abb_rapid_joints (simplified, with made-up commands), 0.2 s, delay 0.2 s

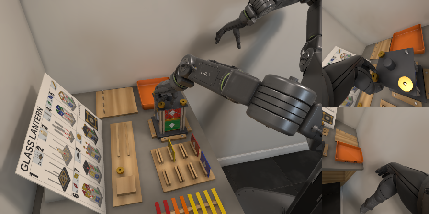R joints 11 125 13 132 97 -67 68, 399 -309 251, 0 0 -100, 95 -32 0, 81, tips 13 -10 103, 18 89 104, 3 90 105, -11 90 102, -24 88 86. L joints 126 23 -124 93 93 -45 53, 590 45 168, 1 0 -100, -95 31 -1, 17, tips 13 -20 104, 14 -63 106, 5 -36 63, -8 -33 55, -18 -33 50. Torso joints 656. Base. Camera 449 692 695, 19 -75 -64, -97 -24 -1
T_ROB_R: MoveAbsJ [11.1,124.5,12.7,131.6,97.5,-67.0,67.5], v10, fine, tool0;
T_ROB_R: g_MoveTo 80.6;
T_ROB_R: Set_thumb [12.6,-10.4,103.3];
T_ROB_R: Set_index [17.7,89.0,104.3];
T_ROB_R: Set_middle [3.3,89.6,105.3];
T_ROB_R: Set_ring [-10.5,89.9,102.2];
T_ROB_R: Set_little [-23.7,87.8,85.8];
T_ROB_L: MoveAbsJ [126.0,22.8,-124.3,92.9,93.1,-45.3,52.9], v10, fine, tool0;
T_ROB_L: g_MoveTo 17.2;
T_ROB_L: Set_thumb [13.2,-20.0,104.5];
T_ROB_L: Set_index [13.7,-63.4,105.7];
T_ROB_L: Set_middle [4.8,-36.2,62.6];
T_ROB_L: Set_ring [-7.8,-33.2,54.9];
T_ROB_L: Set_little [-18.1,-32.6,49.8];
Set_torso [656.1];
Set_base [0.0,0.0,0.0];

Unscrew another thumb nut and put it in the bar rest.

T_ROB_R: MoveAbsJ [11.2,124.3,12.4,131.5,97.3,-67.0,67.3], v30, fine, tool0;
T_ROB_L: MoveAbsJ [123.7,24.3,-123.5,89.0,94.4,-46.0,47.4], v80, fine, tool0;
T_ROB_L: g_MoveTo 14.4;
T_ROB_L: Set_thumb [12.9,-19.7,104.4];
T_ROB_L: Set_index [12.6,-57.0,104.7];
T_ROB_L: Set_middle [4.7,-36.2,62.7];
T_ROB_L: Set_ring [-7.9,-33.3,54.5];
T_ROB_L: Set_little [-17.8,-32.8,49.1];
Set_base [0.0,-0.1,0.0];
